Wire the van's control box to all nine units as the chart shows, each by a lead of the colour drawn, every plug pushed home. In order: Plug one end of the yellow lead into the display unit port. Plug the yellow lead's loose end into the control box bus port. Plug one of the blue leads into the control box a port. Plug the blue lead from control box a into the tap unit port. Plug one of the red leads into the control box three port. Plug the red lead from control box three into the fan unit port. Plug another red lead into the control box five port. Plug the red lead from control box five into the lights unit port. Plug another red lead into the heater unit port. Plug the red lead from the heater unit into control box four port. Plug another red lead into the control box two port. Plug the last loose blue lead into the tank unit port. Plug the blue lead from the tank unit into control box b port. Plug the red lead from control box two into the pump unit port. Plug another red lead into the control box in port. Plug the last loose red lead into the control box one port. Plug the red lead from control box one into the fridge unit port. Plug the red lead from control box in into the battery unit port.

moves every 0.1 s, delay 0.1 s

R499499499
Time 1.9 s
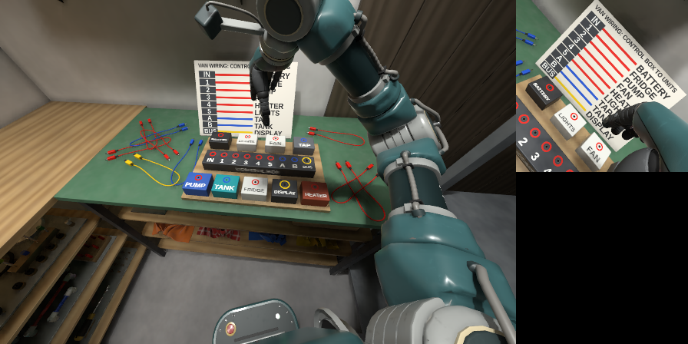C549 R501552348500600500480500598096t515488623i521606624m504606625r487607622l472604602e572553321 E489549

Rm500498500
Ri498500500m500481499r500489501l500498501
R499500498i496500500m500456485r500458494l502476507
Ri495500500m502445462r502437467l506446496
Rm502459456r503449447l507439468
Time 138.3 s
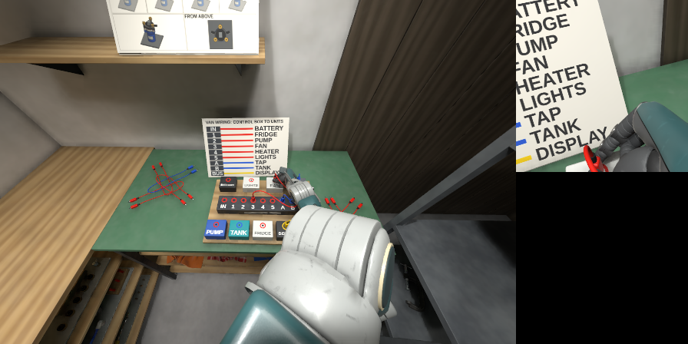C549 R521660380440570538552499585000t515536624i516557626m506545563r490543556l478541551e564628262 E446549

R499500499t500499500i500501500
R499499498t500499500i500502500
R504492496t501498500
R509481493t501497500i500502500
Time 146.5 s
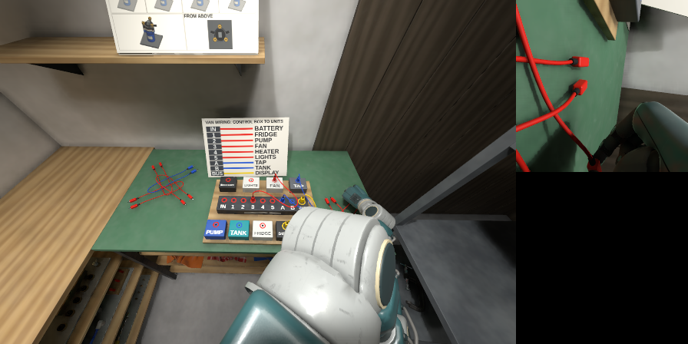C549 R611668359559564549436500577001t515534624i516556625m507544568r491541560l479540554e565624245 E446549

Rt502511496m500500497r499501497l500500498
hold
R498497500500500499500
R494485498501500497500m500501498r500501499l500501499e495502497
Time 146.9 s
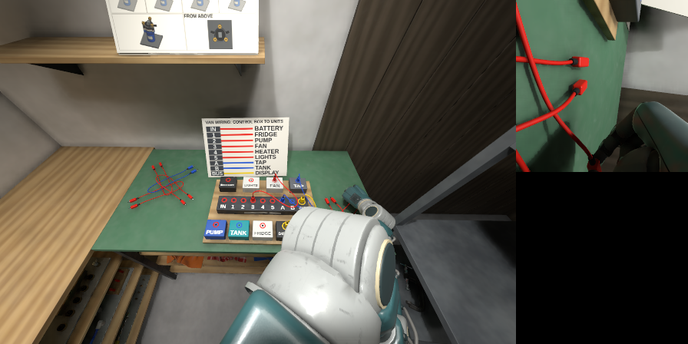C549 R611668359559564549436500577001t515534624i516556625m507544565r490541557l479540552e565624245 E446549

R489471496501500495500e492502492
R485458495501500495500e492501491
R483450495502500496500r500501499l500501499e499496489
R482448497503501498500t501513496i502488495e506493490
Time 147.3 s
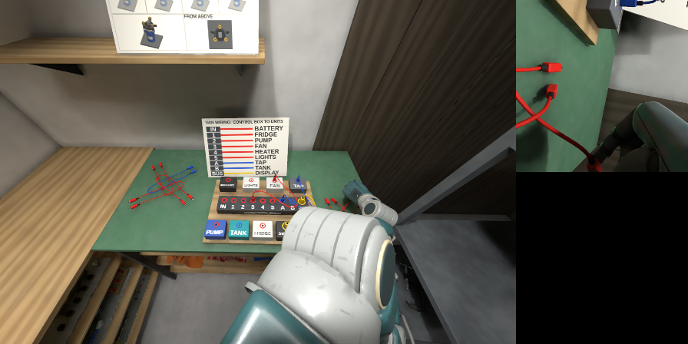C549 R606654357563559550436503577001t515534624i516556625m507545563r490542557l478541551e562625242 E446549

R482447498503501500500t502515495i503485494e506495496
R482446499502501502500t501513496i502487495
R482446501502502504500t502515495i502486494
R483446502503502505500t501513496i501487495m500500499
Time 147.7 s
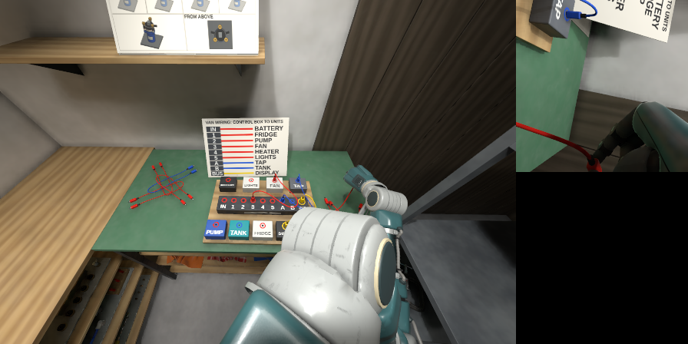C549 R599630357563558551437499578001t515535624i517556625m507545563r490543556l478542551e563623239 E446549

R484446503504502505500t502511497i502490497e512499519
R485446505504503506500e514499525
R487445507504503506500i502489496e518496530
R489445508504502506500e522491533
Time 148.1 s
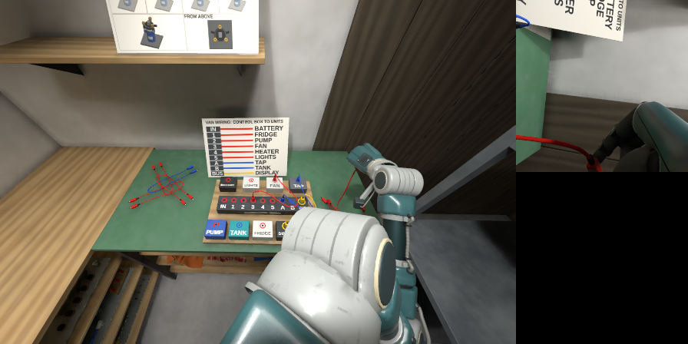C549 R592607359560561552441489580001t516535624i517557626m507545562r490543556l478542551e569622246 E446549

R491445509505502506500e525487536
R494445511505502506500e527483540
R497445514504501506500e527478543
R501446516503501506500
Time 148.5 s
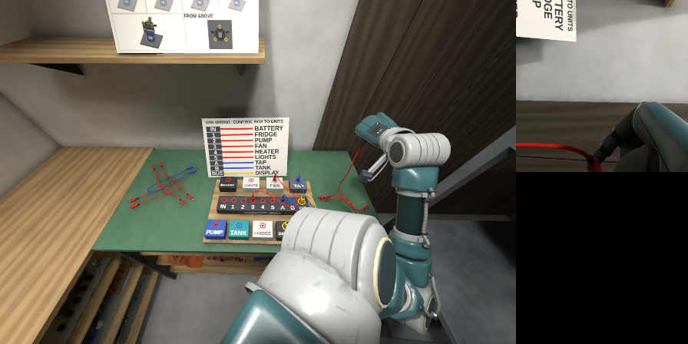C549 R590583363555562555444479580001t516534624i516556625m507545562r490543556l478542551e579617261 E446549

R505447518503500506500e519474548
R509449520503499505500e515473549
R512451523502499505500
R517454526501499504500t502513496i502488496
